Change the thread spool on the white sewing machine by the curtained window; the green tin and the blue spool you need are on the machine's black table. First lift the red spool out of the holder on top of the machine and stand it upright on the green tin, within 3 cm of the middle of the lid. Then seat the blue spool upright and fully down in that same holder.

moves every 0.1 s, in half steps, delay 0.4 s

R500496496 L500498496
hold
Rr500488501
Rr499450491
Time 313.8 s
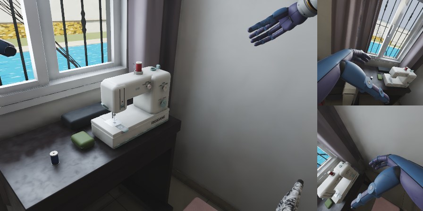C526 R578523440423560522546529584116t515473639i523611642m506611642r489611637e659595391 L444514316535548581590507457116t515527639i523389642m506389642r489389637e444596199

Ri501500500r500428464
Rr502438437
Rr502471445
hold
Rr501500491
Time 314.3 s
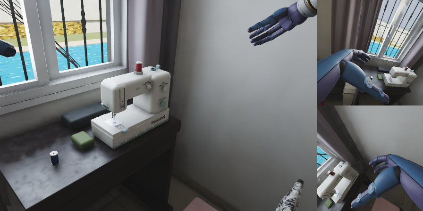C526 R578523440423560522546529584116t515473639i523611642m506611642r489576634e659595391 L444514316535548581590507457116t515527639i523389642m506389642r489389637e444597199

hold
R492500503t500503501i500496500m500496500e512496499
R481506511t500507502i500493500m500493500e530486502
R467512522503498499500t500510502i500490500m500490500e547476503
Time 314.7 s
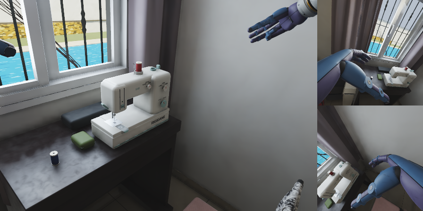C526 R578523440423560522546529584116t515473639i524611642m506611642r491531572e659595391 L444514316535548581590507457116t515527639i523389642m506389642r489389637e444597199

R451520532503496499500t500511502i500490500m500489500e555466507
R502494496500500500500t500509503i500490500m500489500
Rt500510502i500490500m500489500 L504496496
Rt500511500i500489500m500490500
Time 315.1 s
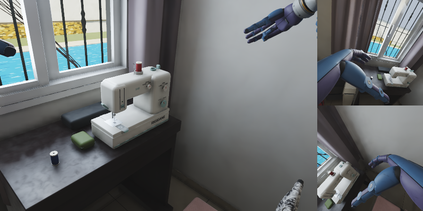C526 R575524442423560522546528584114t515477640i524605642m506606642r491531570e662593392 L444514316535548581590507457116t515527639i523389642m506389642r489389637e444596199

Rt500511499i500489500m500490500
R500496496i500489500m500489500
Ri500495500m500495500 L500496496
Ri500495500m500495500
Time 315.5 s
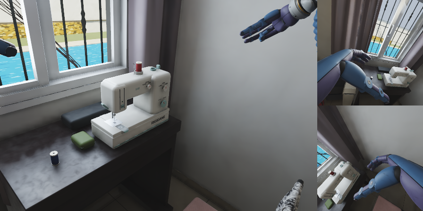C526 R574525443423560521545528585086t515491645i524592642m506591642r491531570e664592392 L444514316535548581590507457116t515527639i523389642m506389642r489389637e444596199

Rt500505498
Rt500502500i500498500
Rt500504500
Rt500502501i500499500m500498500
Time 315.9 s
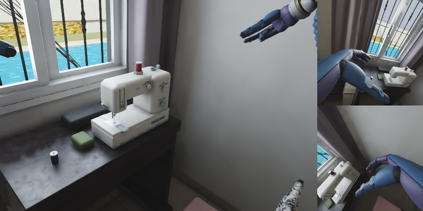C526 R574525443423560521545528585068t515498644i524581642m506581642r491531570e664592392 L444514316535548581590507457116t515527639i523389642m506389642r489389637e444597199

Rt500506501i500496499m500496499r500501498 E486500
Rt500510502i499494499m500495499r500500496 E459500
Rr500500496 E425500
Rt500508501r500500496 E396500
Rt500505501r500501496 E379500
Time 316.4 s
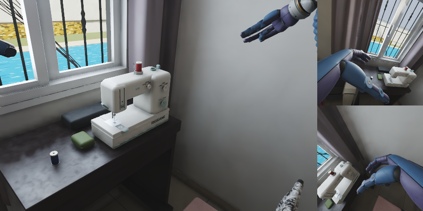C526 R574525443423560521545528585060t515503643i524578642m506577642r491531570e664592392 L444514316535548581590507457116t515527639i523389642m506389642r489389637e444597199

Rt500504500 E379500
Rt500502500r500501497 E395500
Rr500501497 E427500
Rr500501497
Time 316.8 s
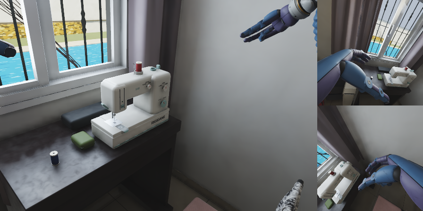C526 R574525443423560521545528585045t515513645i523572641m506573641r491532565e664592392 L444514316535548581590507457116t515527639i523389642m506389642r489389637e444597199

Rr500501497
Rr500501498
Rr500502498
hold
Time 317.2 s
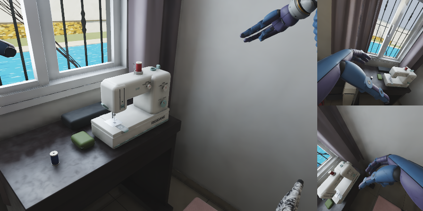C526 R574525443423560521545528585042t515516645i523572641m506573641r491533561e664592392 L444514316535548581590507457116t515527639i523389642m506389642r489389637e444597199

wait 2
Rt499492499i501502501m500501501r500497509
Rt499489498i501505501m500505501
Rt500490498i501505500
Ri500504500r500499506
hold
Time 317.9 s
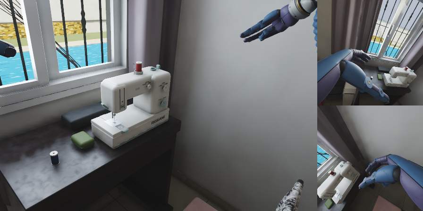C526 R574525443423560521545528585042t515516645i523572641m506573641r491536558e664592392 L444514316535548581590507457116t515527639i523389642m506389642r489389637e444597199

E511500
E537500
E571500
E602500
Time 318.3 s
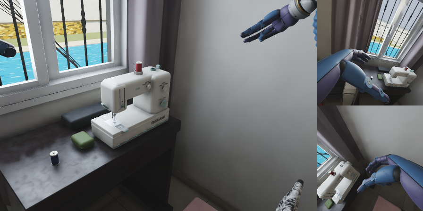C526 R574525443423560521545528585057t515506644i524577642m506578642r491532568e664592392 L444514316535548581590507457116t515527639i523389642m506389642r489389637e444597199

E620500
E622500
E607500
E577500
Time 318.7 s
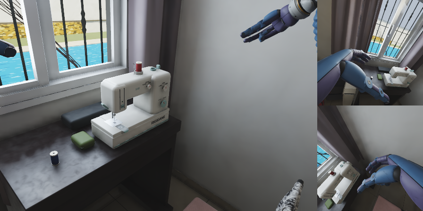C526 R574525443423560521545528585058t515506644i524578642m506578642r491532571e664592392 L444514316535548581590507457116t515527639i523389642m506389642r489389637e444597199

hold
hold
hold
hold
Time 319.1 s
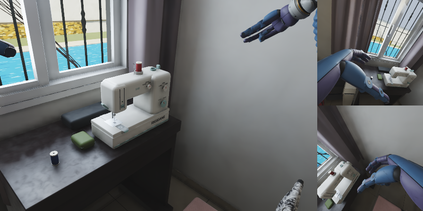C526 R574525443423560521545528585058t515506644i524578642m506578642r491532571e664592392 L444514316535548581590507457116t515527639i523389642m506389642r489389637e444597199

hold
hold
hold
Re492506498
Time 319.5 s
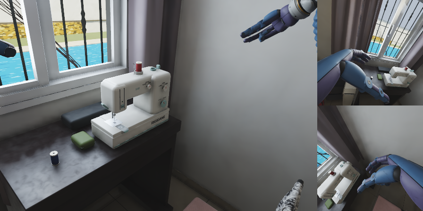C526 R574525443423560521545528585058t515506644i524578642m506578642r491532571e664592392 L444514316535548581590507457116t515527639i523389642m506389642r489389637e444597199

Re472514497
Re464520496
hold
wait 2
R489496504e513490504 L502496496
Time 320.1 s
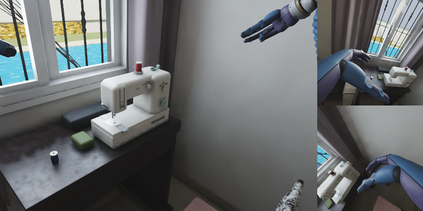C526 R574525443423560521545528585058t515506644i524578642m506578642r491532571e661594392 L444514316535548581590507457116t515527639i523389642m506389642r489389637e444597199

R476496513502498501500e531474509
R463498520e545458513
R452502525503498499500e548446517
R500496496500500500500
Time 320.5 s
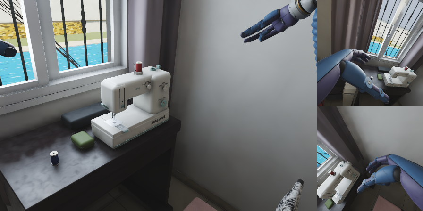C526 R574525443423560521545528585058t515506644i524578642m506578642r491532571e659595392 L444514316535548581590507457116t515527639i523389642m506389642r489389637e444597199

hold
hold
R499496497
hold
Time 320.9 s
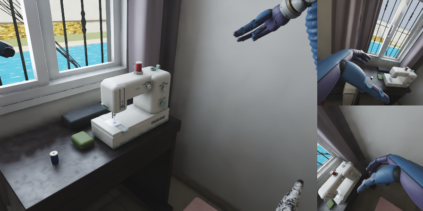C526 R569525445423560521544528585058t515506644i524578642m506578642r491532571e664590393 L443514317535548581590507457116t515527639i523389642m506389642r489388637e444596199

hold
R500494496e485510499
Re460524496
Re441534493
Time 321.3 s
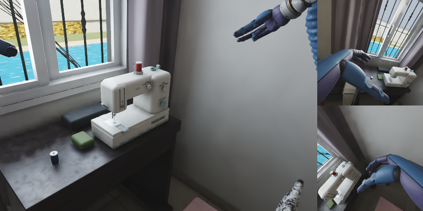C526 R569525446422560521544528585058t515506644i524578642m506578642r491532571e664590393 L444514317535548581590507457116t515527639i523389642m506389642r489389637e444596199

Re437534491
Re438530490
Re457522492 L502496496
hold
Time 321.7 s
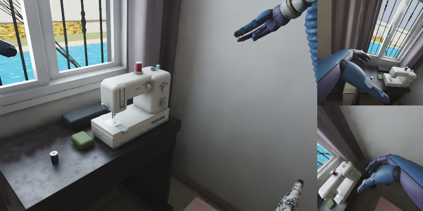C526 R569525446422559520544528585058t515506644i524578642m506578642r491532571e660592393 L444514316535548581590507457116t515527639i523389642m506389642r489389637e444597199

hold
hold
hold
R495496497
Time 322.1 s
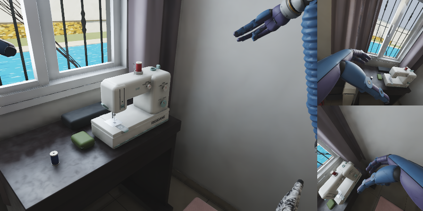C526 R569525446422559521544528585058t515506644i524578642m506578642r491532571e648598391 L444514317535548581590507457116t515527639i523389642m506389642r489389637e444596199

R472496502e516482508
R447496507e535460519
R426498515502498501500e540442527
R411504523e514450525
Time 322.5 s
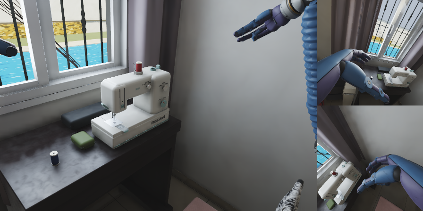C526 R569525446422560521544528585058t515506644i524578642m506578642r491532571e648598391 L444514317535548581590507457116t515527639i523389642m506389642r489389637e444596199

R404508531502498501500e469470518
R401514534e439490510
R404520537502498501500
R410524543504496500500
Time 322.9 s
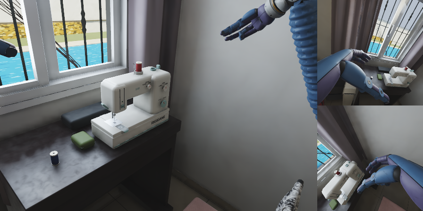C526 R556526449422560520544528586058t515506644i524578642m506578642r491532571e654590395 L444514317535548581590507457116t515527639i523389642m506389642r489389637e444597199

R416530548507492499500
R419536551511486501500
R425540557513482500500
R430546561516480499500e461520490
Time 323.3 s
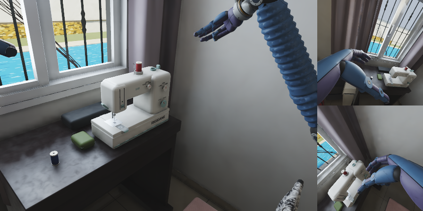C526 R536530457422560519542527586058t515506644i524578642m506578642r491532571e644585398 L444514317535548581590507457116t515527639i523389642m506389642r489389637e444596199

R438552563516478499500
R441556565516478499500
R449556568516480499500
R451558567515482501500
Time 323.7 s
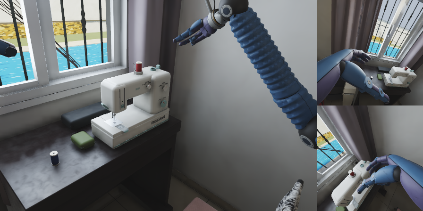C526 R519539469421560515533520592058t515506644i524578642m506578642r491532571e634587398 L444514316535548581590507457116t515527639i523389642m506389642r489389637e444596199

R455558565513482500500
R458554562513484500500
R467540549511488501500e472490502
R477528533509492500500
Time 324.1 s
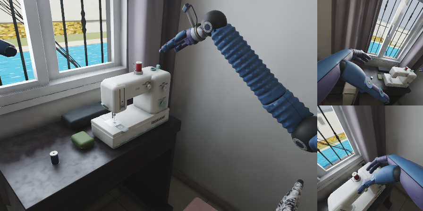C526 R505553485420559507515508598058t515506644i524578642m506578642r491532571e627589396 L444514317535548581590507457116t515527639i523389642m506389642r489389637e444596199

R489512517
R495504506503498499500
hold
hold
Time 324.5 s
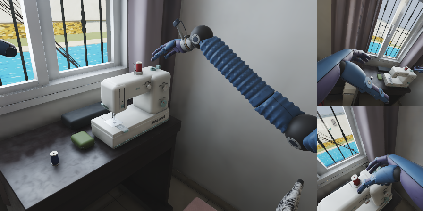C526 R498562496420560504506502600058t515506644i524578642m506578642r491532571e623588396 L444514317535548581590507457116t515527639i523389642m506389642r489389637e444596199

hold
hold
hold
R501492494
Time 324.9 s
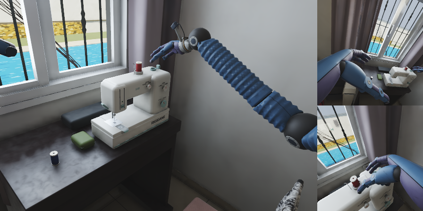C526 R497564498420560503504500600058t515506644i524578642m506578642r491532571e621587397 L444514316535548581590507457116t515527639i523389642m506389642r489389637e444596199

R501490494
hold
R500494496
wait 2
R490502497
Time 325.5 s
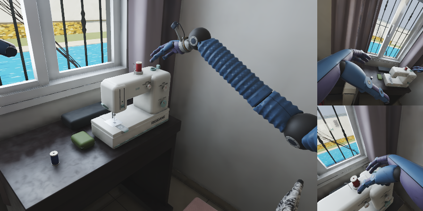C526 R497564497420560504504500600058t515506644i524578642m506578642r491532571e621587396 L444514317535548581590507457116t515527639i523389642m506389642r489389637e444596199

R479510498
R463518498
R453524499
R449528499
R453526501501500503500
R462520499
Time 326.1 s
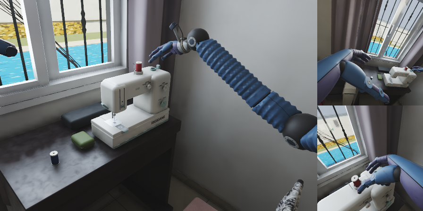C526 R495565497420560503504500600058t515506644i524578642m506578642r491532571e619587396 L444514317535548581590507457116t515527639i523389642m506389642r489389637e444596199

R475512497
R487504496
R495500497
hold
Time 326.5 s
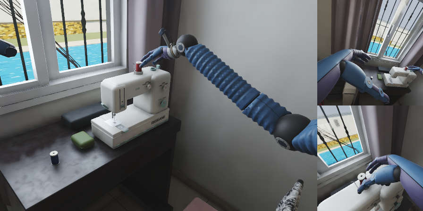C526 R485572498420559503504500600058t515506644i524578642m506578642r491532571e611587394 L444514317535548581590507457116t515527639i523389642m506389642r489389637e444596199

hold
hold
hold
hold
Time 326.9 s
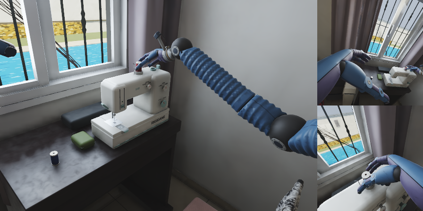C526 R481574498419559503504500600058t515506644i524578642m506578642r491532571e608587393 L444514316535548581590507457116t515527639i523389642m506389642r489389637e444596199

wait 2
Rt500504500i500497500m500496500
Rt500505501i500495500m500495500
Rt499505501i500495500m500495500
Rt499505500i500495500m500495500
Ri500495500m500495500
Rt500504500i500495500m500495500
Rt500505500i500495500m500495500
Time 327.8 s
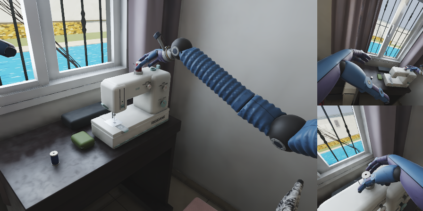C526 R481574498419559503504500600052t515509644i524576642m506575642r491532571e608587393 L444514316535548581590507457116t515527639i523389642m506389642r489389637e444596199

Rt500505500i500495500m500495500
Rt500505500i500495500m500495500
Rt500499500i500495500m501500500
Rt500501500i500499500m500499499
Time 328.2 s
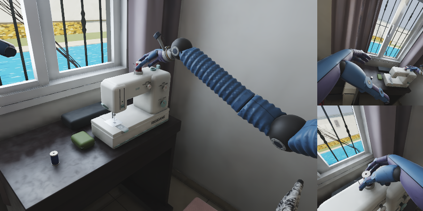C526 R481574498419559503504500600040t515514644i524569642m506569642r491532571e608587393 L444514316535548581590507457116t515527639i523389642m506389642r489389637e444596199

Rt500505500i500499499m500497498r500500499
Rt501511501i499498499m500495498r500500496
Rt501512500i499495498m500494498
R501492498t500509500i499494498m500493498r500500496
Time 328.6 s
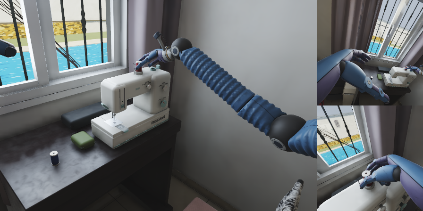C526 R481574498419559503504500600032t515518644i524564642m506566643r491532571e608587393 L444514316535548581590507457116t515527639i523389642m506389642r489389637e444596199

R501484498i499493498m500492498r500501496
R502476496
R502468496r500501497
R502458496t500508500r500501497
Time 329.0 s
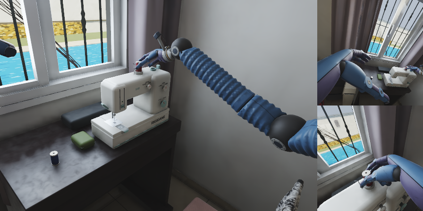C526 R481574498419559503504500600027t515523645i524565642m506566642r491532567e608587393 L444514316535548581590507457116t515527639i523389642m506389642r489389637e444596199

R501444498
R501442498r500501497e488468512
R502448496
R502462496r500501497
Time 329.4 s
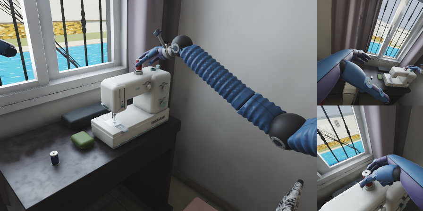C526 R481571498419559503504500600027t515523645i524564642m506564643r491533563e607586394 L444514317535548581590507457116t515527639i523389642m506389642r489389637e444596199

R502478496
R501488498r499502499
R501492498
hold
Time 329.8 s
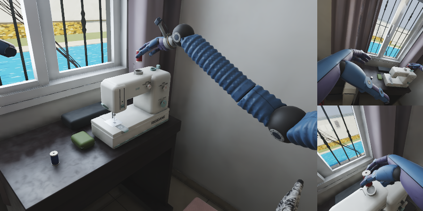C526 R481560498419559504504500600027t515523645i524564642m507564643r491534560e606581396 L444514316535548581590507457116t515527639i523389642m506389642r489389637e444596199

hold
R486498484501504498500
R466500470503506499500
R447502454504508500500
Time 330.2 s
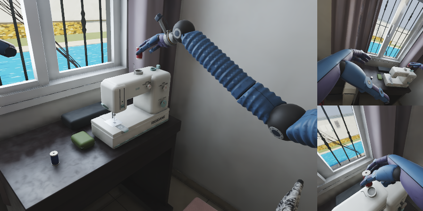C526 R481558498419559503504500600027t515523645i524564642m507564643r491536558e606579397 L444514317535548581590507457116t515527639i523389642m506389642r489389637e444596199

R433504445504510500500
R423504435506512501500
R416506430507512499500e439512470
R416508430507512499500e435508468
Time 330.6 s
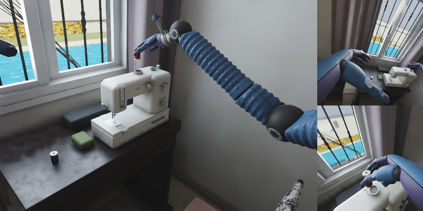C526 R477558496420559506506499600027t515523645i524564642m507564643r490536558e603580395 L444514316535548581590507457116t515527639i523389642m506389642r489389637e444596199

R415506432507514499500e431506464
R416510430506514501500e428508460
R418516431507514499500e427508458
R421524434507516499500e426506455
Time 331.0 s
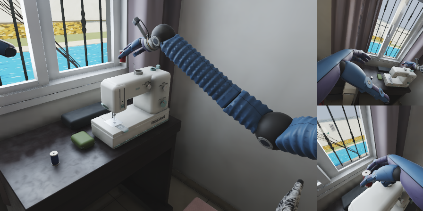C526 R462560483421559515514495599027t515523645i524564642m507564643r490536558e593585390 L444514316535548581590507457116t515527639i523389642m506389642r489389637e444596199

R422536437509516500500e428508451
R430550443509516500500e435510450
R439564448507516499500e442512449
R450578457506514501500e452516452
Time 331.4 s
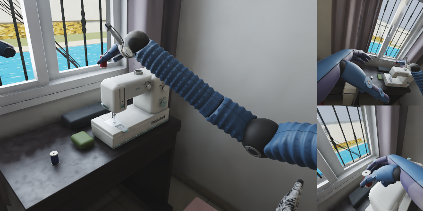C526 R444563470423558525524490597027t515523645i524564642m507564643r490536558e580587382 L444514316535548581590507457116t515527639i523389642m506389642r489389637e444596199

R461588465504510500500e463518457
R474596476504508500500e472520462
R483598485504508500500e479520465
R494602490504508502500e481520471
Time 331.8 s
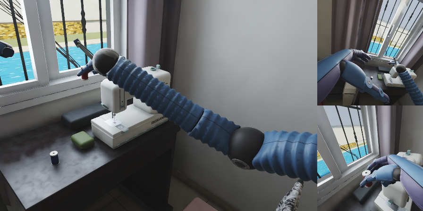C526 R428574458427557538535484592027t515523645i524564642m507564643r490536558e567589372 L443514316535547581590507457116t515527639i523389642m506389642r489389637e444596199

R500602496504508502500e485518472
R502596496503506499500e482510473
R503586499503506499500e478504476
R504568500502506501500
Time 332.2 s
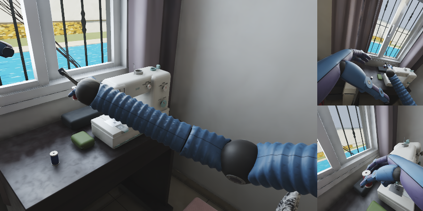C526 R421595452430556545542481589027t515523645i524564642m507564643r490536558e562594364 L443514316535547581590507457116t515527639i523389642m506389642r489389637e444596199

R504550497502504501500
R504524497t499508500
R504506500
hold
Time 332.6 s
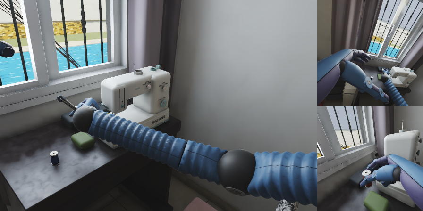C526 R420616452432554549546479586027t515523645i524564642m507564643r490536558e560599359 L443514316535547581590507457116t515527639i523389642m506389642r489389637e444596199

hold
hold
hold
hold
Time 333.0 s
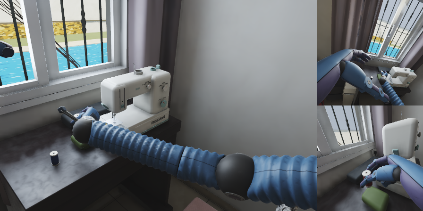C526 R421624452433554551548478585027t514523645i524564642m507564643r490536558e559600357 L443514316535547581590507457116t515527639i523389642m506389642r489389637e444596199

R504496502
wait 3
R507510495
R512524490498500499500
R512538488497500501500
